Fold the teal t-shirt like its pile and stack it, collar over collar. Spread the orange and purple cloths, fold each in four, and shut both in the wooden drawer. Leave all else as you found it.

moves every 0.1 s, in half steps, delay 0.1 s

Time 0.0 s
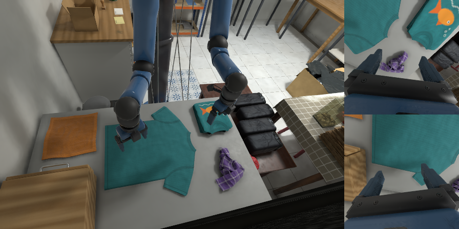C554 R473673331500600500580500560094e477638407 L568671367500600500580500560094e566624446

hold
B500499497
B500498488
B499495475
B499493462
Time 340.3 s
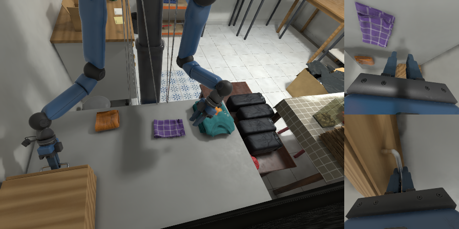C554 R386713313513582444482558580010e417654415 L542689370452582469535486408027e531657456

R495498527
R493498532
R493498536
R492498544
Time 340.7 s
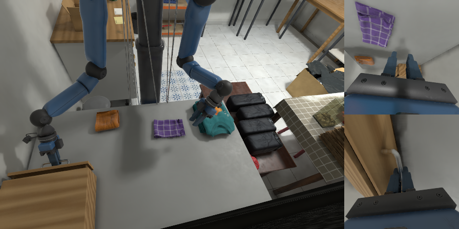C554 R385713317514582444482558580010e418655418 L542689370452582469535486408027e531656456

R491498551
R489498556
R489498556
R489498556
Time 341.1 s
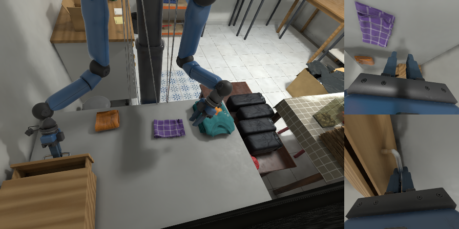C554 R383713327514582444482558580010e421656425 L542689370452582469535486408027e531656456

R490498553
R490498549
R490498544
R491498542
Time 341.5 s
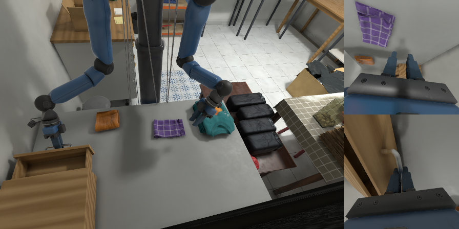C554 R381713337514582444482558580010e424657431 L542689370452582469535486408027e531656456

R491498542
R493498541
R492498539
R494498538
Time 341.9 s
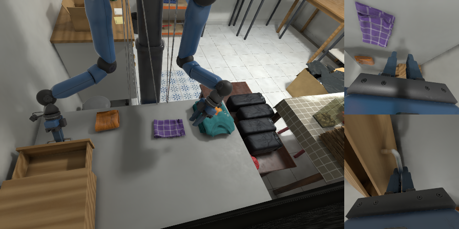C554 R379713345514582444482558580010e427657435 L542689370452582469535486408027e531656456

R494498534
R496498524
hold
hold
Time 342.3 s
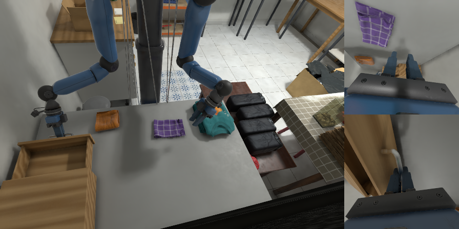C554 R378713351514582444482558580010e429657437 L542689370452582469535485408027e531656456

hold
R499498512
R497498517
R497498521
R497498521
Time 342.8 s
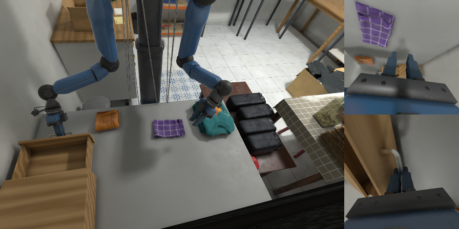C554 R378713352514582444482558580010e430657437 L542689370452582469535486408027e531656456

hold
R499498507
hold
hold
R497498512
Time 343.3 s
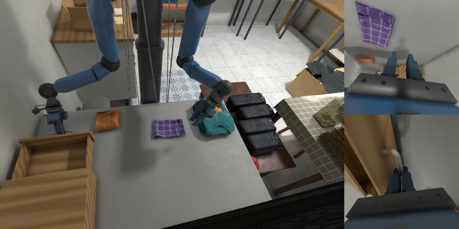C554 R377713354514582444482558580010e430657438 L542689370452582469535485408027e531656456

R496498520
R497498521
R496498520
R498498514
